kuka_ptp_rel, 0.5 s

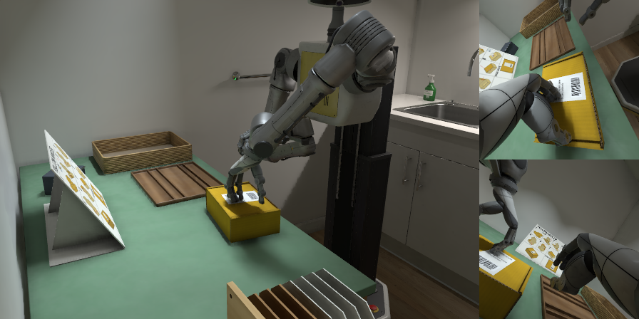R joints 15 12 -79 124 -67 -100 68, 414 -4 962, 69 -8 -72, 71 -9 70, 24, tips 15 31 134, 25 71 136, 7 71 135, -11 71 131. L joints 98 61 -131 105 -57 19 140, 519 194 902, -6 21 -98, -31 92 22, 77, tips 11 -5 134, 24 -98 135, 4 -99 135, -11 -98 131. Torso joints 752. Base. Camera 1069 1127 1396, -46 -83 -33, -88 48 0

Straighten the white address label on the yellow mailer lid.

R: PTP_REL {A1 -5.44, A2 1.70, A3 6.37, A4 8.53, A5 2.85, A6 3.63, A7 -8.16}
R: GRIP(24.3)
L: PTP_REL {A1 3.48, A2 0.39, A3 -5.54, A4 5.81, A5 -4.43, A6 -4.88, A7 5.14}
L: GRIP(78.2)
L: SET_index({index_x 0.0, index_y 1.6, index_z 0.0})
L: SET_middle({middle_x 1.3, middle_y 0.5, middle_z 0.8})
